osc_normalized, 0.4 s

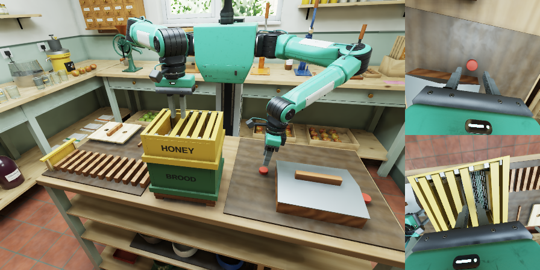R 735 -28 309, 2 0 -100, 7 -100 0, 22. L 611 268 91, 0 -10 -99, -100 0 0, 52. Camera 1273 218 587, -81 -25 -52, -28 96 -4

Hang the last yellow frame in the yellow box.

[0.002, -0.422, 0.091, 0.005, -0.035, -0.016, 0.41, 0.000, -0.002, 0.000, 0.000, 0.000, 0.000, 0.06]
